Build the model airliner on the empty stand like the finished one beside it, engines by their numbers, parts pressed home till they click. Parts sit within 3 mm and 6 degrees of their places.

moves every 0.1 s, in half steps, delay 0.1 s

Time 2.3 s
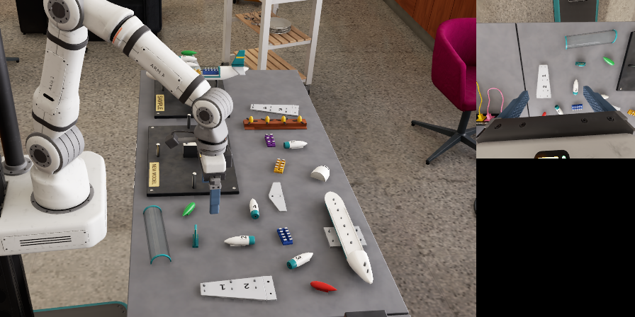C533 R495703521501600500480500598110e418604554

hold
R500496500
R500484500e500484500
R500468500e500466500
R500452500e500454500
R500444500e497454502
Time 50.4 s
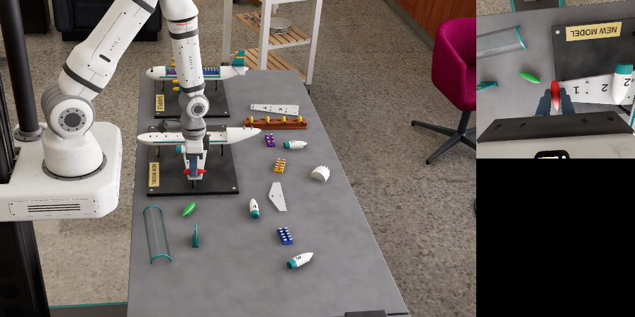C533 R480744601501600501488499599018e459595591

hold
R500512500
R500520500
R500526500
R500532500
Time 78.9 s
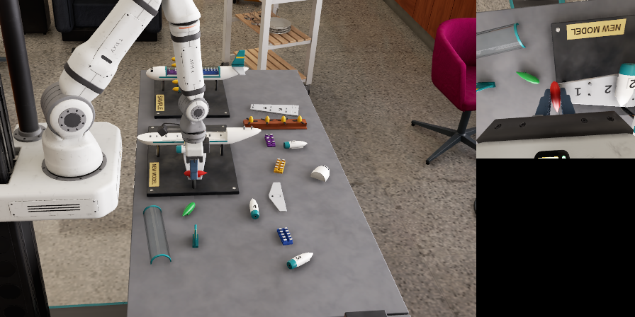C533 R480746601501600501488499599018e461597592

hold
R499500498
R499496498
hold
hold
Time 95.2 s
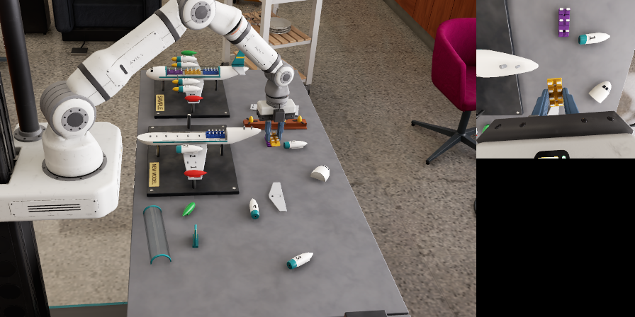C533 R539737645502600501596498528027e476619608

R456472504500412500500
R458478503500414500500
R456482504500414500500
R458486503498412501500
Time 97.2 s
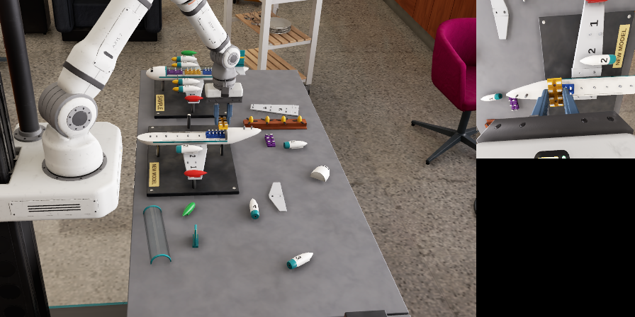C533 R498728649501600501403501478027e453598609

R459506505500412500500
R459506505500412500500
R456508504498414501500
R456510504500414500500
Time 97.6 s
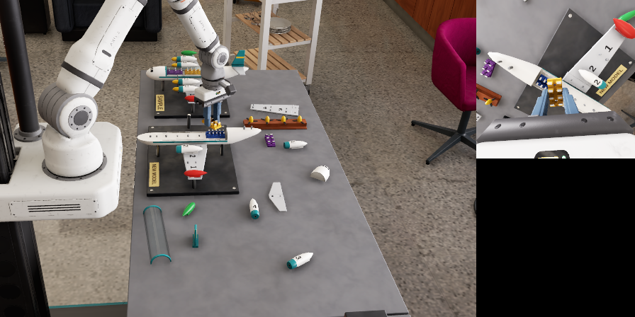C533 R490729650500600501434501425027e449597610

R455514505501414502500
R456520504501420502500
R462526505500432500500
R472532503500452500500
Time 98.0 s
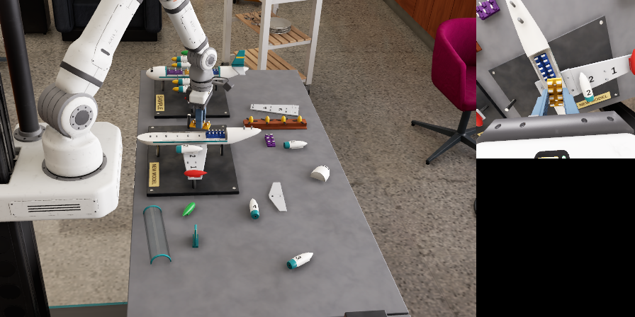C533 R481732651500600501487501401027e446596612

R484534502500472500500
R493522500500488500500
hold
hold
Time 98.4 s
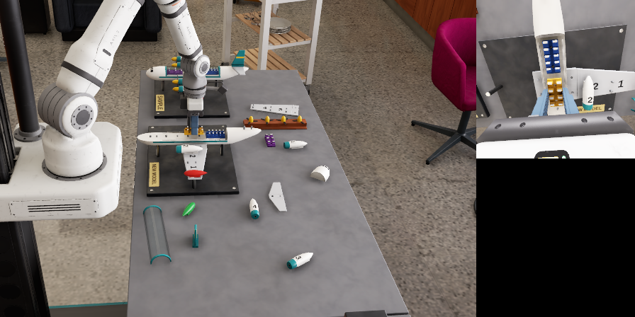C533 R477738652500600500511500401027e447599616

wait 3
R500500500
hold
hold
R500502500
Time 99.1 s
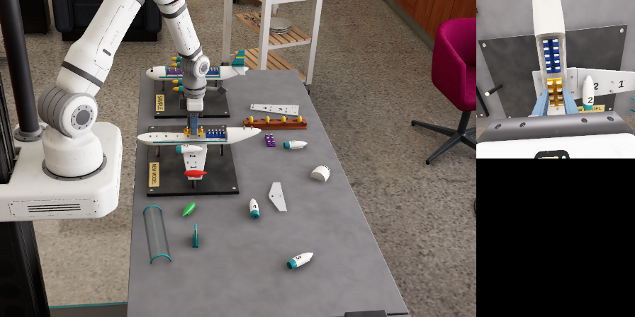C533 R477738652500600500511500401027e447599616

R502506499
R502508499
R500506500
R500504500
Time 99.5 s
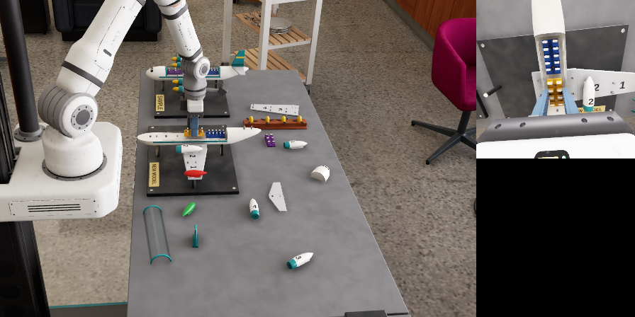C533 R477740652500600500511500401027e447600617

R500504500
R500506500
R500506500
R500508500
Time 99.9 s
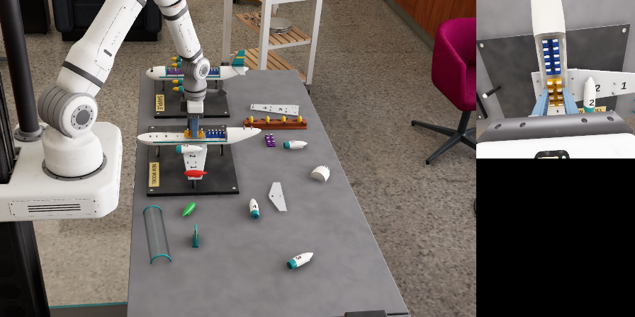C533 R477740652500600500511500401027e448600617

R500510500
hold
hold
R500504500500500500500
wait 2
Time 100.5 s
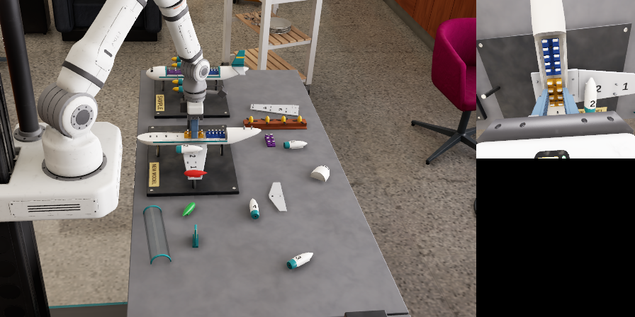C533 R477741652500600501511501401027e448601618

R500514500
R500520500
R500528500
R500532500
R500532500
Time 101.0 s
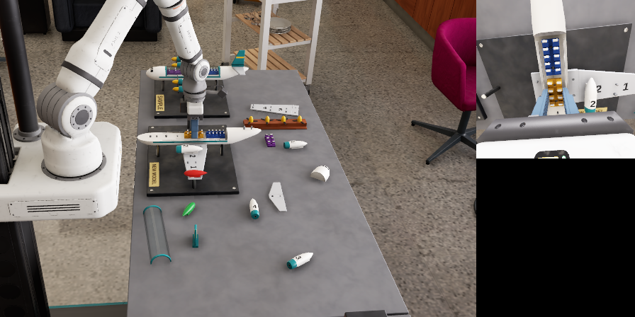C533 R477742652500600501511501401027e448601618

R500530500
R500522500
R500514500
R500512500
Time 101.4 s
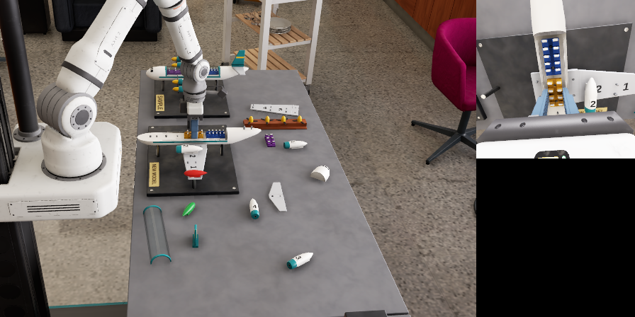C533 R477742652500600501511500401027e448601618

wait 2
R500504500
R500498500
R500496500
hold
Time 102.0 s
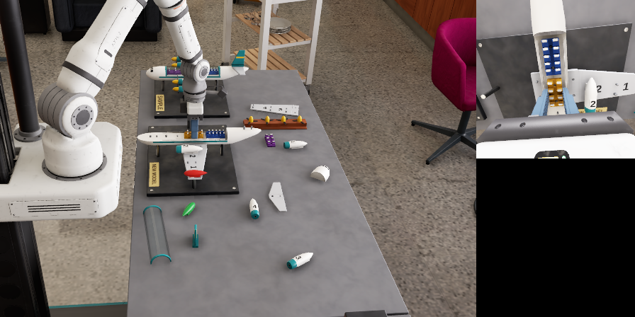C533 R477742652500600500511500401027e448601618

hold
hold
hold
R500496500500500500511
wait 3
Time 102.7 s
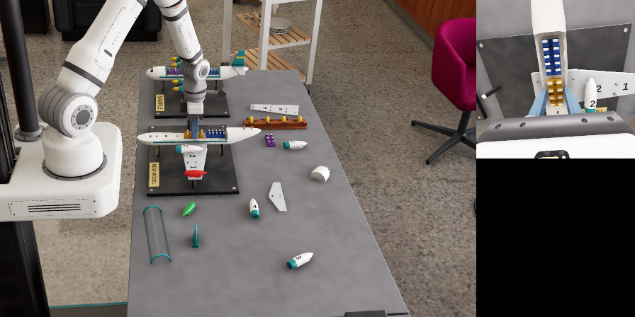C533 R477741652500600500511500401038e448601618

hold
hold
R506480501500502500506
R516462508500510500500
R549458524500532500500
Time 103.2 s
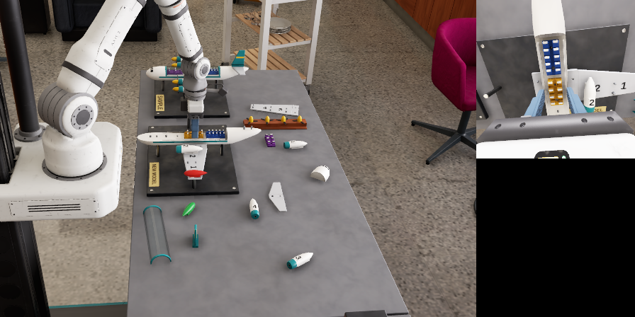C533 R478739652500600500510500401044e447600617

R582470539500554500500
R610482554500574500500
R618490558500584500500
R618494558500590500500
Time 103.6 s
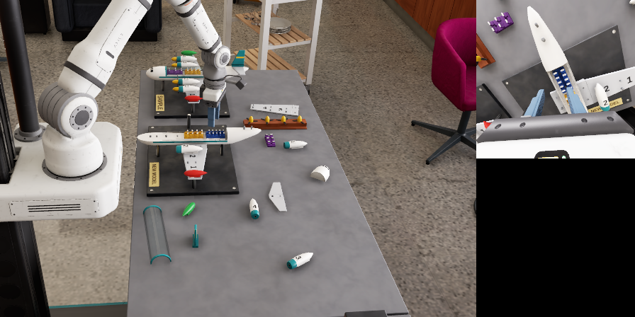C533 R495733661500600501470501405044e452602616

R620500557500590500500
R621510559502590499500
R621520559500588497500
R615542558499582498500
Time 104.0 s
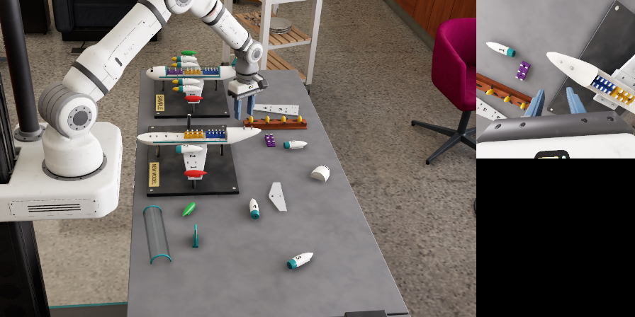C533 R519734672500600501419500441044e463616621

R607562553500570500500
R584586541502552499500
R554594528502534499500
R526584516500516497500
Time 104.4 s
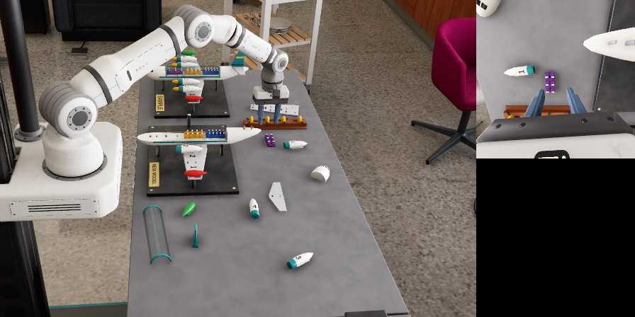C533 R539747682500600500402500482044e476641628

R513562508500506497500
R504532502
R500512500
hold
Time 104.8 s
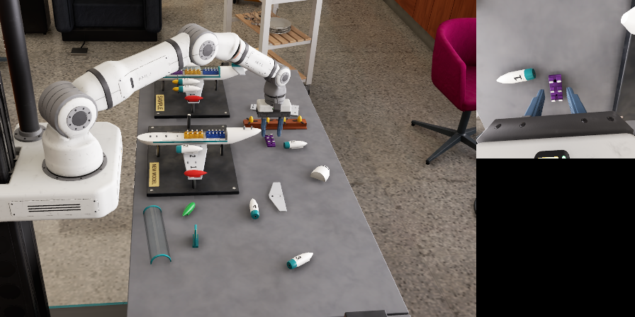C533 R541758683500600500401500487044e479655630

hold
hold
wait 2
R500512500
R500524500
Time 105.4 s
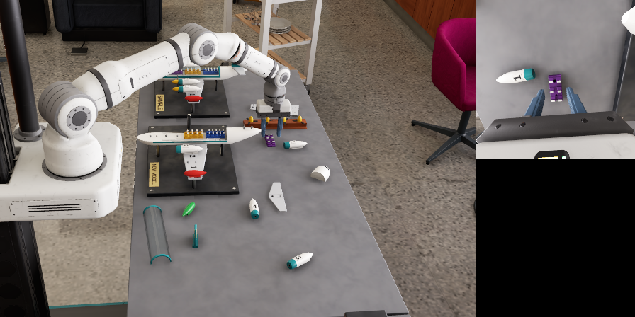C533 R541758683501600501401501487044e479655630

R500530500
R501524502500500500460
R500514500500500500460
R500504500502500499460
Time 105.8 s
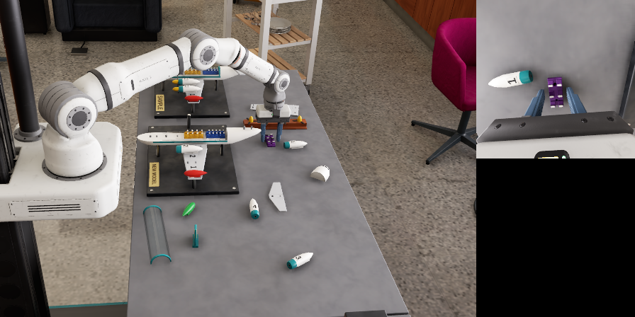C533 R541764683500600500401500487040e479659630

R500500500502500499464
hold
hold
hold
hold
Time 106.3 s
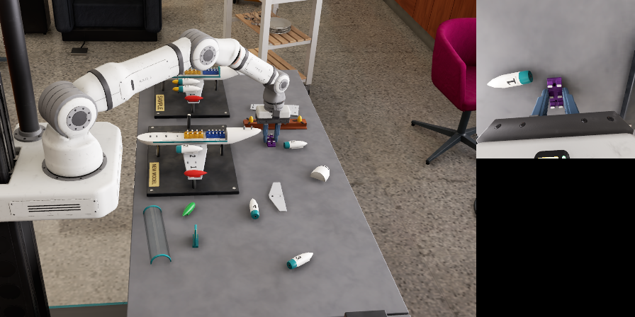C533 R541764684501600501401501487027e479659630

R499480498
R496456498500502500500
R485426493500508500500
R469410488498514501500
R445404478500526500500
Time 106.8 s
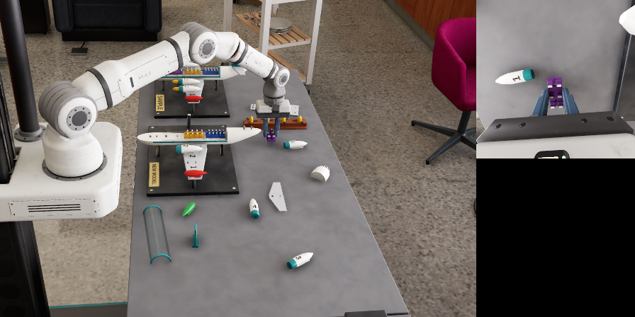C533 R540756683501600501401501489027e478652629

R421410468500540500500
R400426461501552502500
R390442456500562503500
R385460452500570503500
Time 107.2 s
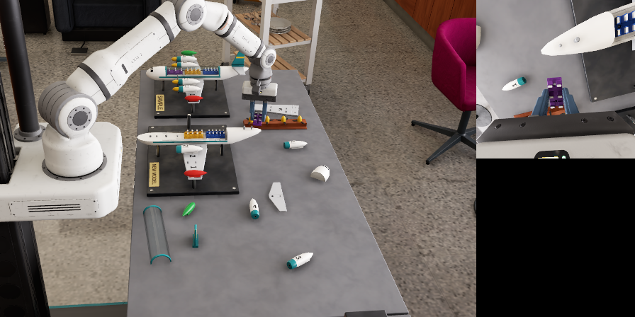C533 R526738677502600502401501515027e469626625

R382470452498574501500
R382480452498574501500
R382486452500574503500
R383492451500572503500
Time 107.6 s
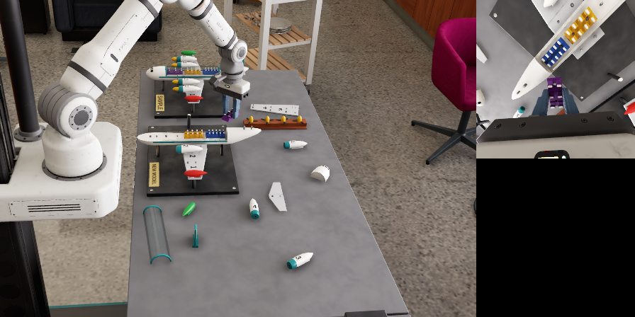C533 R502731668502600501420501561027e456607619

R382496452500572503500
R379502451498568501500
R382506452500562500500
R392516457500550500500
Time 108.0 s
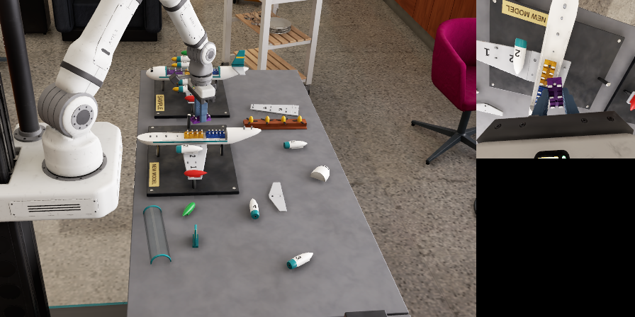C533 R478731658501600501459500591027e444597615

R413526464501538502500
R444534476500524503500
R472534488
R490522497500504500500
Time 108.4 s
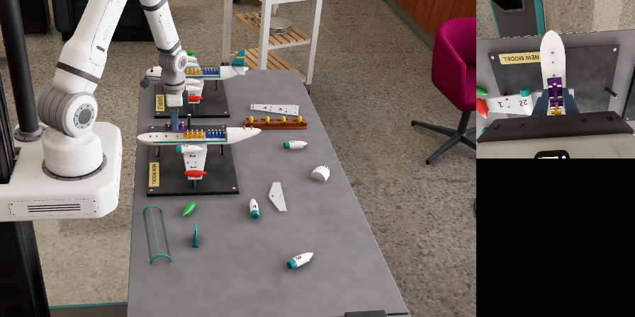C533 R460735650501600501487499599027e437594615

hold
R500500500500500500500
hold
hold
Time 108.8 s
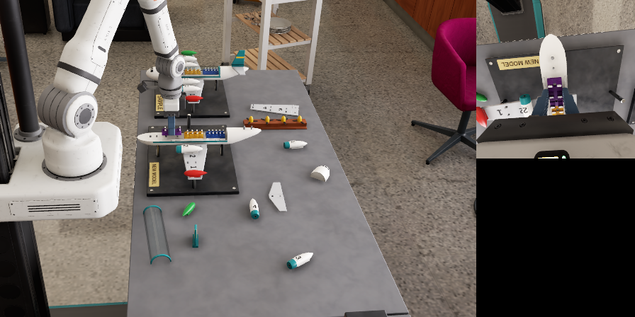C533 R459738650501600501488499599027e437595617

hold
hold
R500504500
R501506502
R501508502
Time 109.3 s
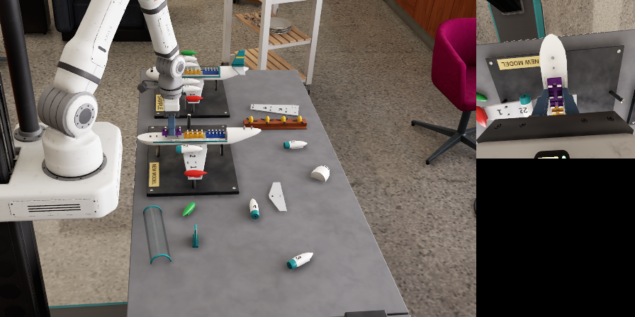C533 R459739650501600501488499599027e438595617

R500506500
R499506498
R500506500
R500506500
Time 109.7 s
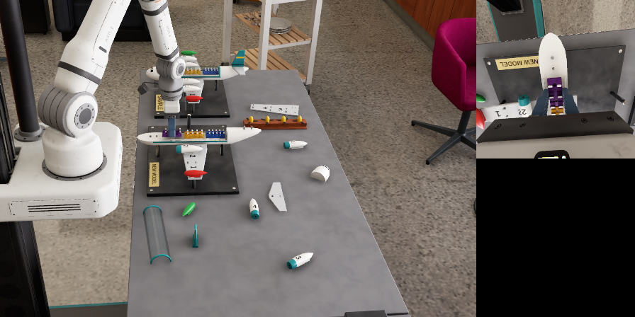C533 R459740650501600501488499599027e438596618

R500506500
R500506500
R500506500
R500504500
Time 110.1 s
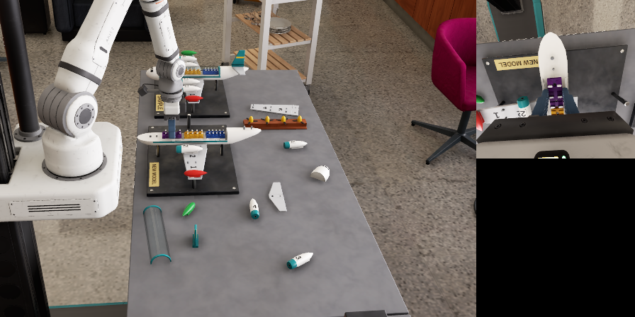C533 R459741650500600501488499599027e439597619

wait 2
R500514500
R500520500
R500526500
R500530500
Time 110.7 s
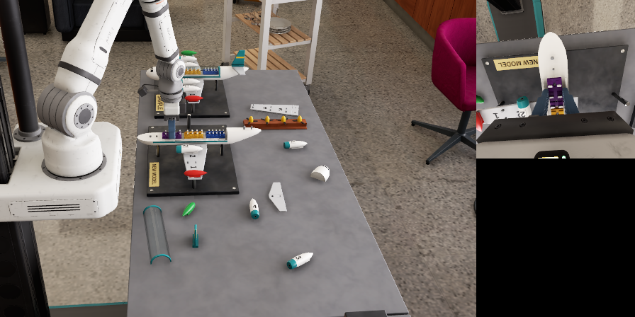C533 R459742650501600501488499599027e439597619

R500532500
R500530500
R500522500
R500514500
R500512500
